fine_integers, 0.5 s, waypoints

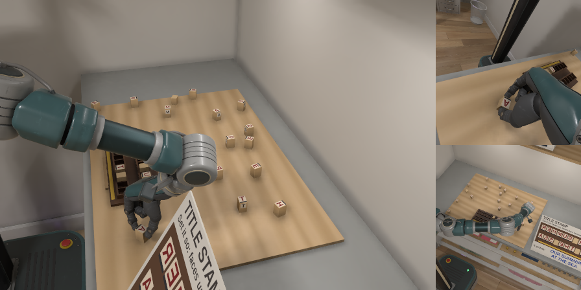R 402 -454 40, -15 -11 -98, -64 77 1, 10, tips 15 28 124, 16 63 126, 7 44 74, -10 40 66, -21 39 59. Base. Camera 390 -1030 643, 23 78 -58, 96 -27 1
40211,-45427,3969,10080,-27882,837,1020,1526,2821,12440,1555,6318,12601,654,4364,7382,-952,4030,6600,-2149,3924,5908,0,0,0

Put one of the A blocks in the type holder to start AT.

40285,-45369,5824,10086,-27889,843,0,1613,4302,11973,1733,4735,12076,654,4366,7084,-952,4030,6300,-2049,3924,5608,-2,-14,1
